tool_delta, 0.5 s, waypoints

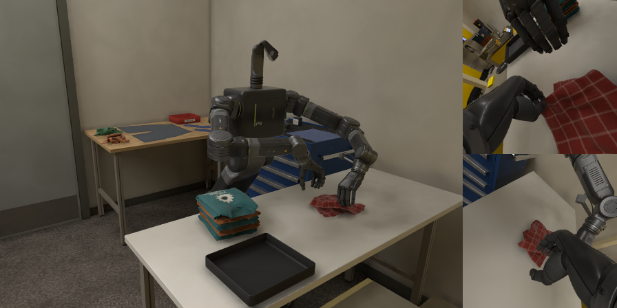R 340 554 1382, 0 100 0, 83 0 56, 44, tips 15 17 124, 21 76 125, 4 77 125, -13 77 122, -28 78 110. L 490 615 1350, 0 100 0, 76 0 64, 0, tips 18 -46 121, 22 -59 126, 4 -55 125, -13 -52 122, -28 -53 109. Base. Camera 1482, 0 29 96, 100 -2 0

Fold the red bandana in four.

R484507512498499508501t500500500i500500500m500500500r500500500l500500500 L516534474500500480500t500485493i498516494m500506497r500500500l500500500 B500500500
